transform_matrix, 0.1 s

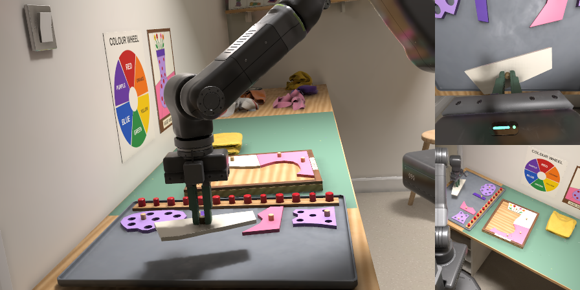R 672 100 88, 1 0 -100, -97 25 -1, 11. Base. Camera 733 960 420, -11 -97 -23, -98 14 -10
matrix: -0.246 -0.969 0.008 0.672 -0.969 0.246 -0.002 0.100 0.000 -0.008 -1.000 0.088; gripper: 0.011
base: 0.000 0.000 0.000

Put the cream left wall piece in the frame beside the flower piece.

matrix: 0.092 -0.996 -0.001 0.659 -0.996 -0.092 0.002 0.056 -0.002 0.001 -1.000 0.094; gripper: 0.007
